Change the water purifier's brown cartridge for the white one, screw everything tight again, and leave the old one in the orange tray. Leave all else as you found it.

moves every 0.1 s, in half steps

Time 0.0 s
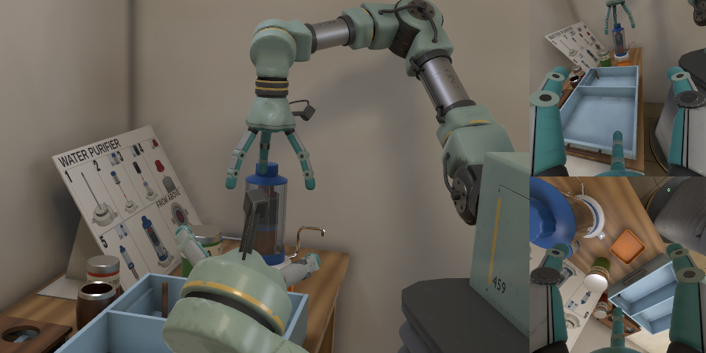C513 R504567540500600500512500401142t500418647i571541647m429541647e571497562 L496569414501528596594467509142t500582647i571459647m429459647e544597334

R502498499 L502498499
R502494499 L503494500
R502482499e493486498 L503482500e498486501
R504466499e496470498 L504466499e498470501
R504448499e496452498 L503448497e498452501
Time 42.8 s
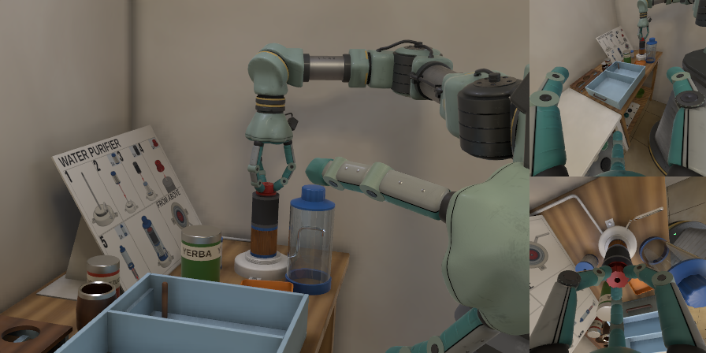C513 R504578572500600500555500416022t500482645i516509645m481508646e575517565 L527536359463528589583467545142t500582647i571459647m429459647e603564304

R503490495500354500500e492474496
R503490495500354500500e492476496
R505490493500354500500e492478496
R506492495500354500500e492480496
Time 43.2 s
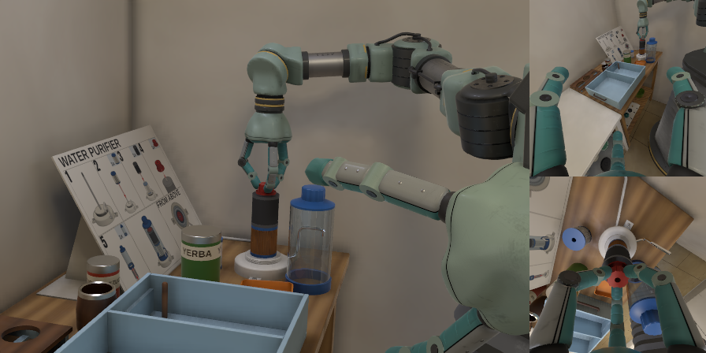C513 R504578572500600500598500482022t500482645i516509646m482509646e574513564 L527536359463528589583467545142t500582647i571459647m429459647e603564304

R506492495500354500500e493476495
R506490495499354498500e493478495
R506490495499354498500e493480495
R507490496499354498500e493482495
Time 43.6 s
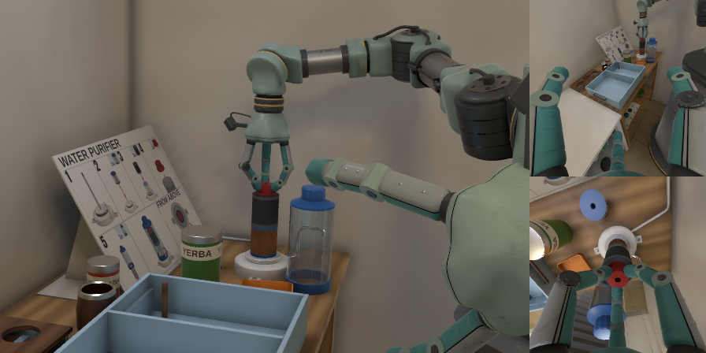C513 R503578572500600500580500560022t500482645i516509646m482509646e574510564 L527536359463528589583467545142t500582647i571459647m429459647e603564304

R507492496500354500500e493480495
R507490496500354500500e496482495
R507490496500354500500e496482495
R509490498500354500500e495486497
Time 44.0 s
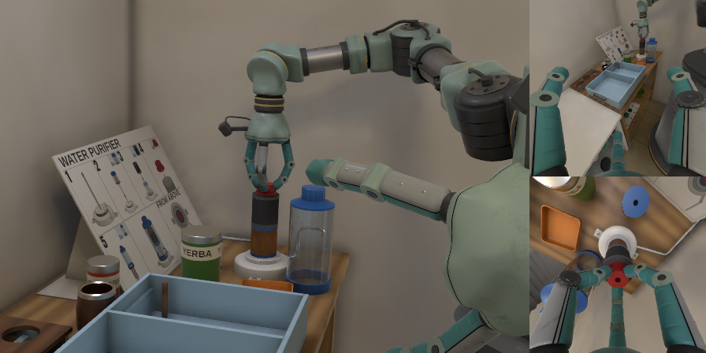C513 R503578571500600500511500599022t500482645i516509646m482509646e573507563 L527536358463528589583467545142t500582647i571459647m429459647e603564304

R509490498500354500500e493482495
R507490499500354500500e493484495
R507490499500362500500t500515492i478489487m524489486e492488496
R507490499500398500500t500505497i492496496m509496496
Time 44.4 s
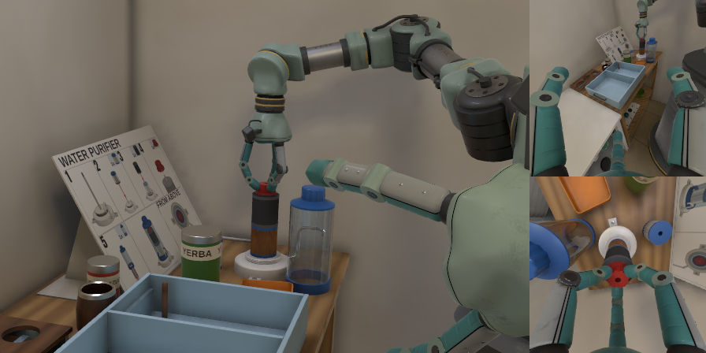C513 R504578571500600500436500577022t500482645i516509646m482510646e573505562 L527536358463528589583467545142t500582647i571459647m429459647e603564304

R506492501500442500500t500499500i501500500m499500500
R506492501t500498500i502501500m498501500
Rt500497500i502501500m498501500
Rt500496500i503501500m497502500
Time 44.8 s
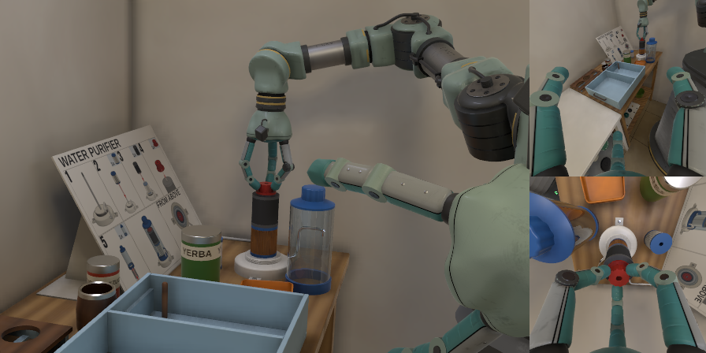C513 R504577571500600500424500565029t500479645i520511647m480511646e573504562 L527536358463528589583467545142t500582647i571459647m429459647e603564304

Rt500494501i505503500m497502500
Rt500495501i505503499m497502500
Rt500496501i503502500m498502500
hold
hold
